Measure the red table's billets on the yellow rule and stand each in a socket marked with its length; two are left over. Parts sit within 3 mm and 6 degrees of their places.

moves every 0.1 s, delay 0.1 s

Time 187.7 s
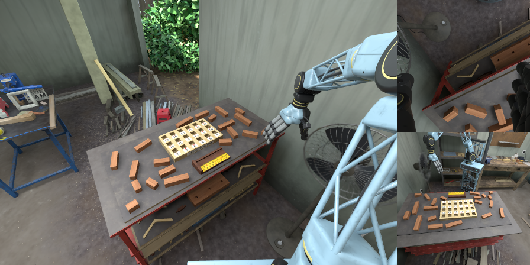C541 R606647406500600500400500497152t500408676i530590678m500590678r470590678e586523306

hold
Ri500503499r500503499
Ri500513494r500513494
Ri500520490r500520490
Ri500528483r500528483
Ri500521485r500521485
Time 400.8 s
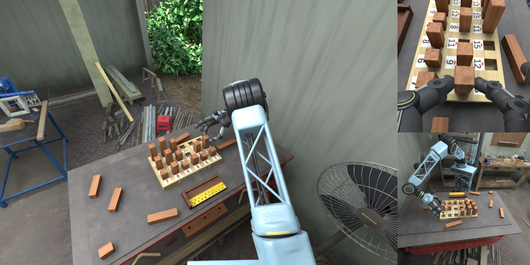C541 R515678439439571464447498585027t500474675i530595676m500524678r470595676e536573365

Rt500500499
R500499500t500499500m500500499
R500494500t500495500i500502499m500504500r500502499e497497498
R500484499t500490500i500515492m500509499r500515492e497492495
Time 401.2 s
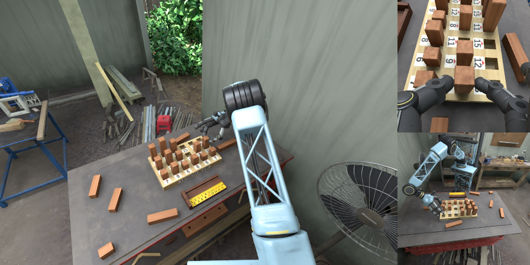C541 R515679439439571464447498585030t500473675i530595676m500526678r470595676e536573365

R498463498499501499500t500489500i500520489m500510500r500517491e497481489
R494445495498503498500t500493500i500519488m500506500r500516490e495470481
R479434485494507493500i500514489r500515489e482458469
R463437474490512487500i500510492r500512490e470454460
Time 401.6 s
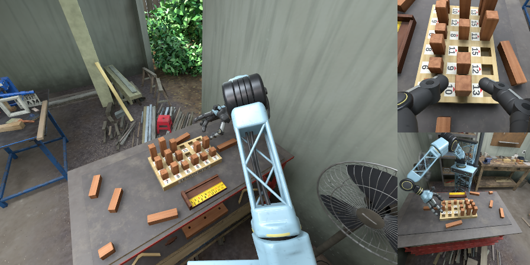C541 R514666439439571464449500586049t500463675i530614666m500535678r470611667e534566361

R450453466487517483500i500507494r500509493e460458456
R446473462485519481500r500505496e457467457
R445489461485520481500e457475460
R445496462486521481500i500501499e459481462
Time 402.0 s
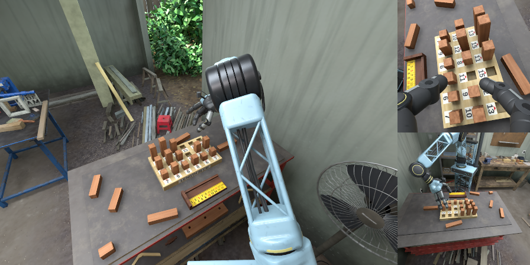C541 R496646426448578465472524593050t500462675i530623658m500535678r470624657e520549344

R446498462488521481500e461485462
R446499462489521481500e463488462
R446499462489521481500e464490463
R446499462490522481500e464493464
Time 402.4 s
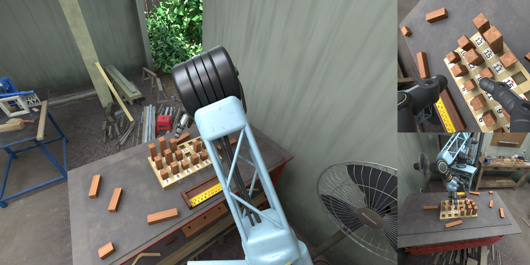C541 R474645410459584465510543590050t500462675i530624657m500535678r470624657e504542328

R446499463491523481500e465496464
R446500462492523481500e466499464
R446501462493523481500e466503465
R444508461494524480500
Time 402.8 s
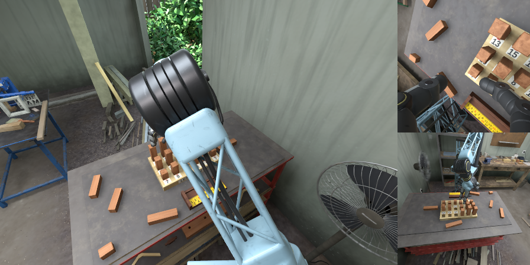C541 R452645394472589465550545574050t500462675i530624657m500535678r470624657e490540313

R441519459494526479500
R440535459495527479500
R441548459496527480500e449534473
R441557459498527480500e446542473
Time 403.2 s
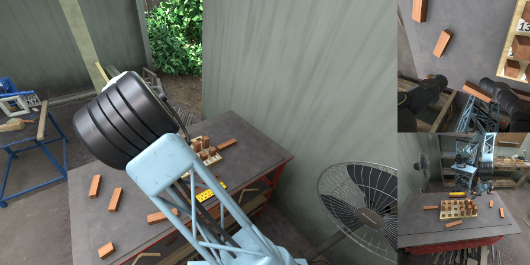C541 R429653378486593465584530546050t500462675i530624657m500535678r470624657e473546300

R443558461499525481500e450546475
R454556467500521484500e459544481
R468550477500515489500e470538488
R484535488500509495500e483524495
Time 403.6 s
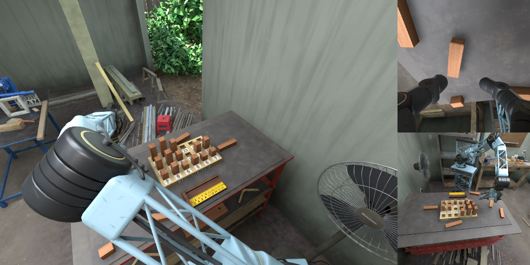C541 R407676362500594466599505513050t500462675i530624657m500535678r470624657e453564290

R495520497
hold
R501501500
hold
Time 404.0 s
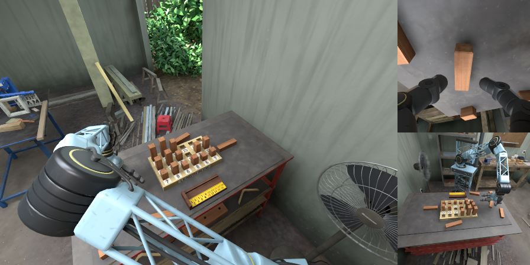C541 R403687359502594466600500505050t500462675i530624657m500535678r470624657e448571289

hold
hold
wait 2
R500499501
hold
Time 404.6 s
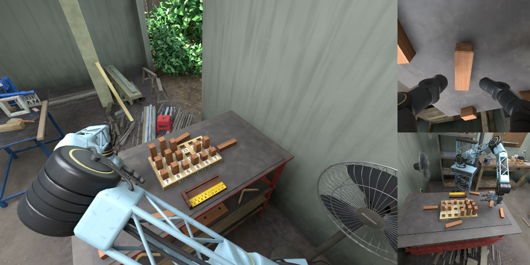C541 R403687359502594466600500506050t500462675i530624657m500535678r470624657e448571289

hold
R500501500
R500505500t500503500m500497500
R500510501t500507500m500493500
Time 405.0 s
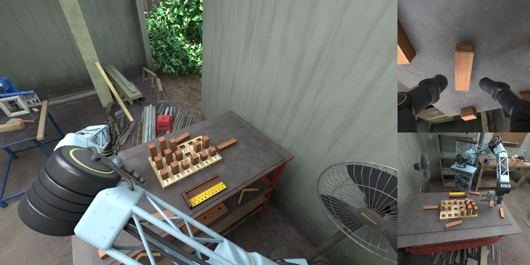C541 R403687359502594466600500506050t500462675i530624657m500535678r470624657e448571289

R500517501t500510500m500490500
R501522501t500511500m500489500
R501521501t500502500m500496499
R501515501t500512497i500496504m500482494r500495504
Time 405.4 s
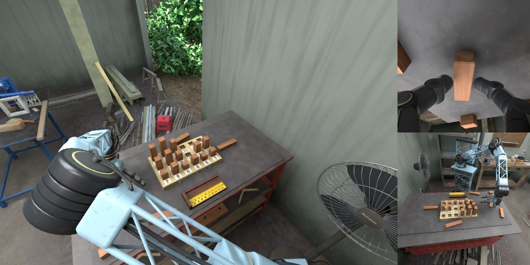C541 R403694359502594465600500506030t500472675i530624657m500525678r470624657e447574291

R500507500t500501500i500501500m500497500r500501500
Rt500514496i500496503m500481494r500497503
Rt500524491i500495504m500466485r500493505
Rt500530487i500492506m500457477
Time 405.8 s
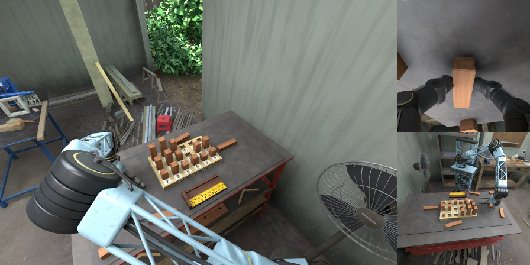C541 R403697359502594466600500506026t500473675i530620661m500523677r470622659e446576292

Ri500494504r500492506
Rt500529487i500496503m500457477r500492505
R501499500i500499501r500492505
R501493500r500492505
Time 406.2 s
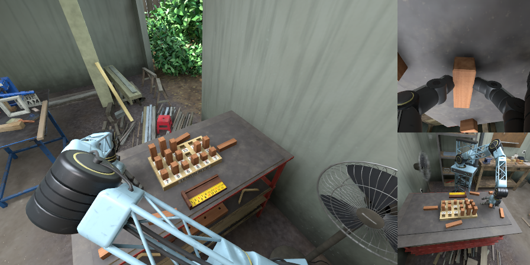C541 R403697359502594466600500506025t500474675i530607671m500522677r470611667e446576292

R503484500501501500500i500501499r500492505e502492494
R514468501501504500500r500493504e508479489
R528459501501508500500r500492504
R547466503502513500500i500497502r500493504
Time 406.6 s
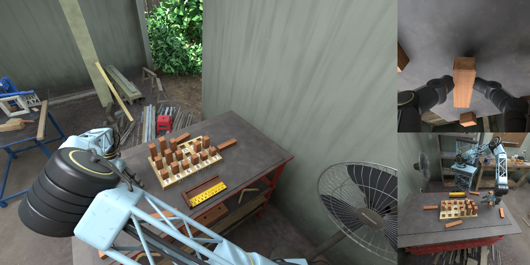C541 R407688360501594467600500502025t500474675i530608670m500522677r470602672e448572289

R561482504502518499500i500495503r500494503
R568494505501520499500e520472494
R570498506501520499500e518477497
R571499505501520499500e518478500
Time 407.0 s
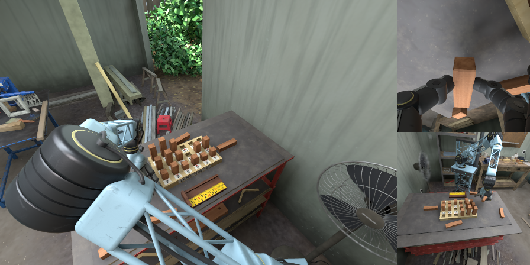C541 R431681361492595470597501477025t500474675i530604673m500522677r470595676e457557285

R571500504501521499500i500498501e519479504
R571500505500521500500e520482508
R570500505500520500500e520485512
R570499505499520500500i500498501e520487515
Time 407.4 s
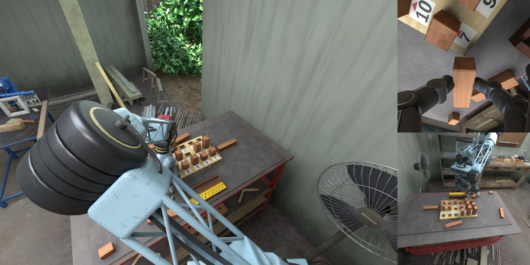C541 R459681364483595475586501449025t500474675i530602673m500522677r470595676e465548287

R570500505499520500500e519489519
R570500505498520500500e520491523
R568501505498520501500e520494526
R561503504498518501500e518498527
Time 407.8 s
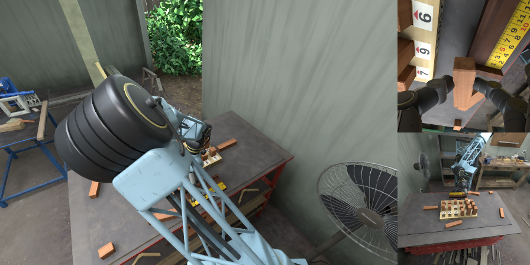C541 R488682366475595479568501426025t500474675i530601674m500522677r470595676e474543295

R551506504498515501500e514502527
R532517502498509500500e504510526
R515527501e496517523
R503526500e493516516
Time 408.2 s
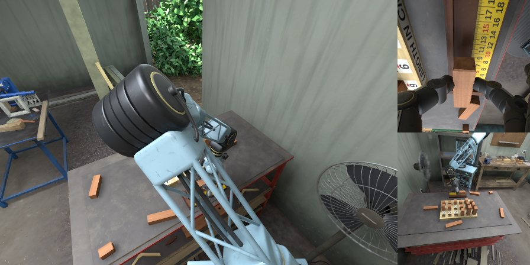C541 R505686367470594481553500415025t500474675i530601674m500522677r470595676e479544306

R500517500e495510509
R500507500i500498501e497504504
Re499501501
hold
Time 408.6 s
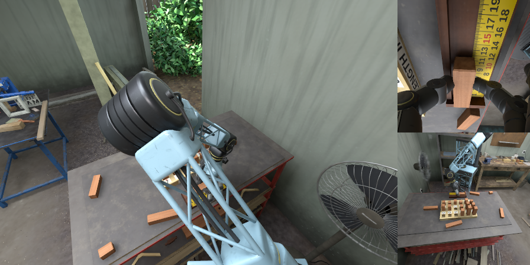C541 R506693367471594481553500415025t500474675i530600675m500522677r470595676e478549311

hold
R496500500t500522491m500466484
R492501499499501500500t500508498m500488496
R493501499t500499500m500500501
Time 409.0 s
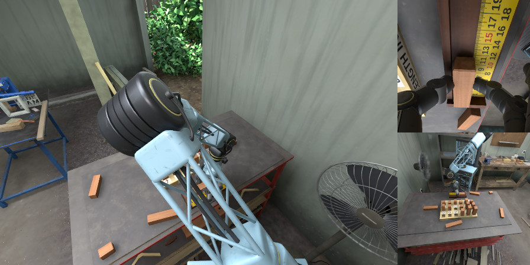C541 R505693367471594481553500415025t500474675i530599675m500523677r470595676e477548311

Rm500501500
Rt500499500
R500500500500500501500m500500499
R503500501498500504500t500497500m500501500
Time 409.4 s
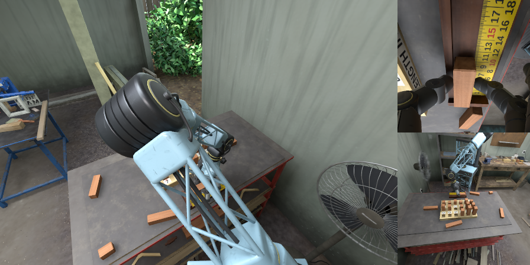C541 R504693367471594481553499415030t500472675i530599675m500525678r470595676e477549310

R506501503495500509500t500496500m500502500e512508526
R511503506491500515500e512524545
R513504508488500521500t500499500i500503498m500502500r500504498e511541559
R513503508488500521500i500514491m500502500r500515492e519538559
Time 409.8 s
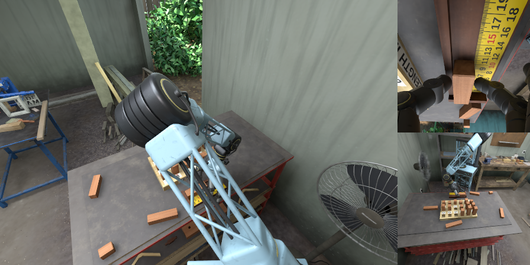C541 R506693368457586473553499415035t500469675i530599675m500527678r470595676e480553320

R511502506491500517500t500499500i500519487m500502500r500517491e526523546
R507500503495501511500i500516489m500502500r500516490e523510528
Ri500512491r500514490
R500501500499500501500i500508494r500512491
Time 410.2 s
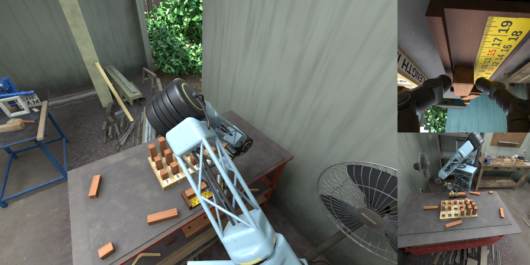C541 R509694370441572464552500415038t500468675i530617663m500529678r470613666e488563338

Ri500506495r500509493
hold
R500500500500500501500t500502500m500497500r500502498
R500499499t500506500m500496500
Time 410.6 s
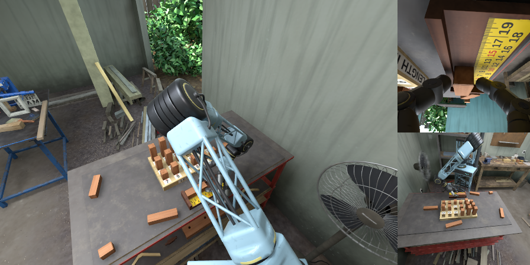C541 R509694370441572464552500415039t500468675i530624657m500530678r470624658e489564339

R500500499499500501500t500504500m500496500
Rt500504500m500496500
Rt500504500m500496500
Rt500499500m500499500
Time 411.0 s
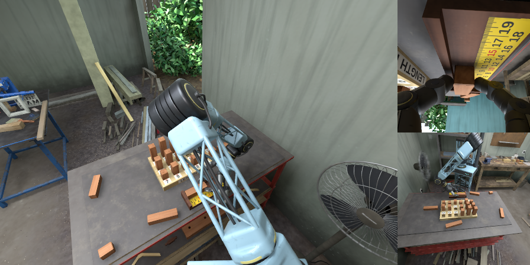C541 R509694370440571463552500415030t500472675i530624657m500526678r470625657e489564340

Rt500510497i500497503m500483494r500497503
Rt500521492i500493506m500467485r500493506
R501496500t500530487i500493506m500457477r500493506
R501490501i500492506r500492506
R501476504504496502500t500529487i500492506m500457477r500492506
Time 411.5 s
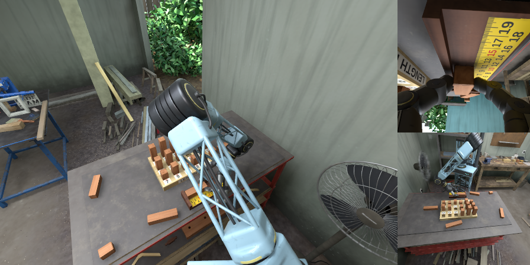C541 R509694370440571463552500415025t500474675i530619662m500523677r470619662e489564340

R499457510510489506500i500492506r500492506e511471482
R496440519518479511500i500492505r500492505e518461476
R493433526525470516500i500492505r500492505e524459475
R491433531530463519500i500492505r500492505e529462478
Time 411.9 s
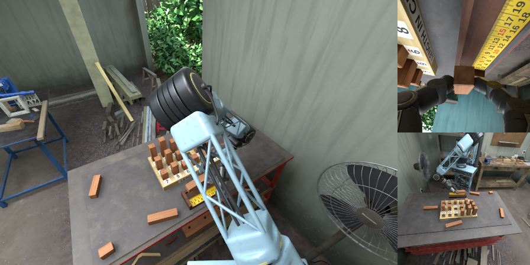C541 R508678374440571464564516425025t500475675i530610669m500523677r470610668e494553333

R490438533533461520500i500492505r500492505e529469483
R489452532533461520500e525480492
R489472531531463520500e520493504
R490488531530464519500e516502513
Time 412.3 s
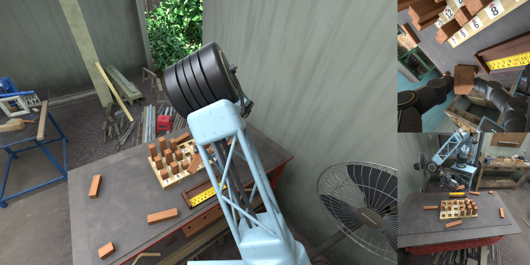C541 R504653387440571463580558483025t500475675i530600674m500523677r470601674e505540326

R490496531530465519500e514507517
R490499530530465519500e513509518
R490501530530465519500e513510519
R490501530530465519500e513510519
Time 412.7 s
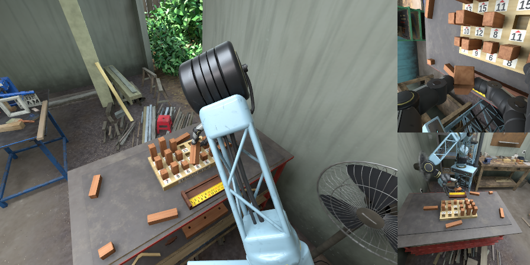C541 R500650400441571462553570548025t500475675i530599675m500523677r470599675e510541331

R491501530530465519500e513511519
R490502530530465519500e512513520
R490507530530465519500e511516521
R491515529529466519500e510519523
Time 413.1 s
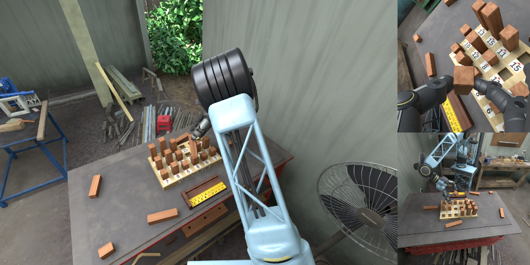C541 R496650412441571462499547588025t500475675i530599675m500523677r470599675e515546339

R492526526526470517500e509523525
R493537521521476514500e506526525
R495539514515484509500
R498529507507492504500
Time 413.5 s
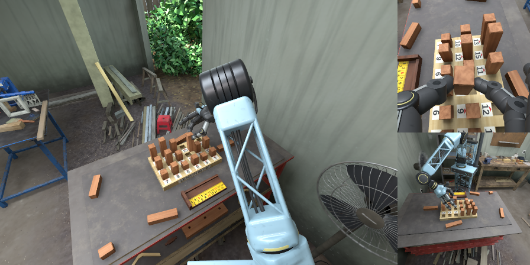C541 R492659423440570461452508588025t500475675i530599675m500523677r470599675e519555349

R500515502
R501505499501501500500
R500501499
hold
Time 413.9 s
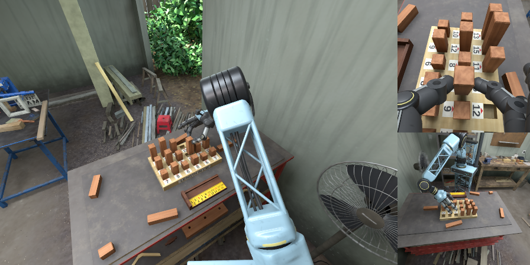C541 R492668425440570461446500584025t500475675i530599675m500523677r470599675e519560352

hold
hold
R496501497
R493502495501501501500
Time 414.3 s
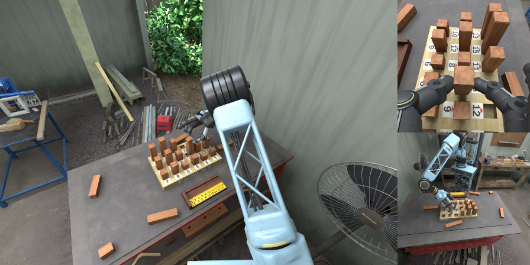C541 R492667425440571462446500584025t500475675i530599675m500523677r470599675e519559352

R493504496
R498504499
R500505500
R500505500
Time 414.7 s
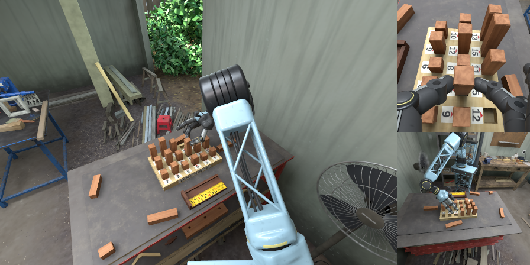C541 R489669424439570463447499585025t500475675i530599675m500523677r470599675e518559351

R500505500
R501507500
R501508500
R501508500
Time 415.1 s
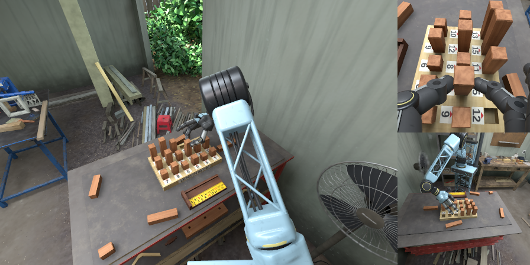C541 R489671424439570463447499585025t500475675i530599675m500523677r470599675e518560352

R500505500
hold
hold
hold
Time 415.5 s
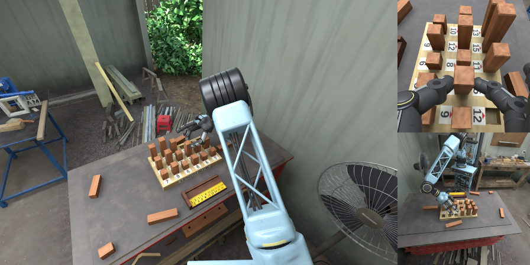C541 R489674424439570463447499585025t500475675i530599675m500523677r470599675e518561353

R501506500t500522492m500466485e496504502
R501511500t500508497m500488496
R500510500t500499500m500500501
Rm500501500
